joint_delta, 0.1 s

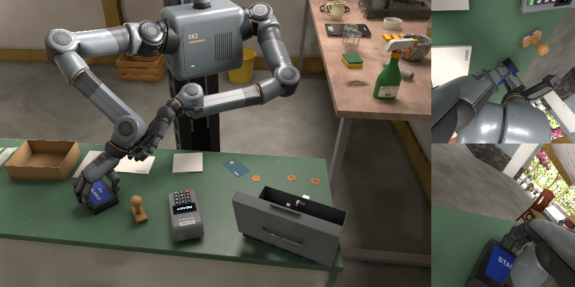R joints 51 98 -82 120 40 -81 128, 491 -503 24, 5 -16 -99, 26 -95 17, 71, tips 17 3 124, 27 90 125, 6 91 124, -17 92 121. L joints 63 10 -83 96 -7 -25 -105, 417 -358 178, 28 -87 41, -7 41 91, 28, tips 58 -103 74, 33 -142 96, 6 -153 101, -22 -144 97. Torso joints 563. Camera 1315 -459 766, -75 29 -60, 38 92 -3

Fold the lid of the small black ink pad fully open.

R487522495518461544480485t502535496i499482499m500490499r500495500 L498472500445524564509501t500500501i500500500m500501500r500500500
